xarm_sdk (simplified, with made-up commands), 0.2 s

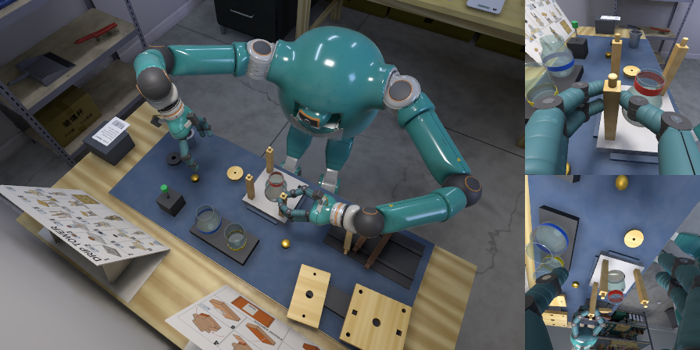R 490 -247 233, -6 25 -97, -97 -23 0, 100, tips 0 -59 145, 12 58 147, -12 58 147. L 507 13 143, -12 -93 -33, -99 13 -1, 11, tips 0 14 144, 12 -14 146, -12 -15 146. Base. Camera 913 129 943, -48 -22 -85, -37 93 -3
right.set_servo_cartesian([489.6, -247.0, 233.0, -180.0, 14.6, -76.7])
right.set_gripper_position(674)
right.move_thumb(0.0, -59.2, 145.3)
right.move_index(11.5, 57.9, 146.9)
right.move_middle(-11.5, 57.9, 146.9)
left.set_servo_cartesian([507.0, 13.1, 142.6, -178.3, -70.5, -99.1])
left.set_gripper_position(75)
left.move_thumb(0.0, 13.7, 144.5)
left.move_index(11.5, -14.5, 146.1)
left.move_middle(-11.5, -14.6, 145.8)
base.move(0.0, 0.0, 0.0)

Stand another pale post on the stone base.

right.set_servo_cartesian([490.1, -247.1, 232.8, -180.0, 14.6, -76.7])
right.set_gripper_position(675)
right.move_thumb(0.0, -59.2, 145.1)
right.move_index(11.5, 57.5, 146.5)
right.move_middle(-11.5, 58.5, 146.6)
left.set_servo_cartesian([505.9, 13.1, 141.5, -178.6, -70.0, -99.3])
left.set_gripper_position(3)
left.move_thumb(0.0, -1.4, 137.5)
left.move_index(11.5, -2.5, 141.1)
left.move_middle(-11.5, -2.6, 140.8)
base.move(-0.1, 0.2, 0.0)
